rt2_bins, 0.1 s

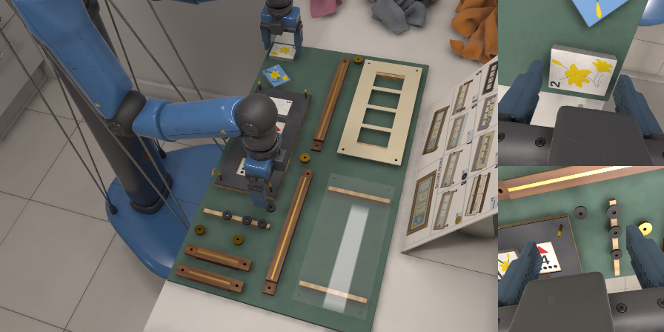R 456 -232 120, 0 0 -100, 0 -100 0, 94. L 336 254 42, 0 0 -100, -100 -1 0, 79. Base. Camera 725 -796 1074, -28 51 -82, 94 33 -11

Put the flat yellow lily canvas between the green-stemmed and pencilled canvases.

0 128 128 128 128 128 128 0 128 128 126 128 128 128 41 128 128 128
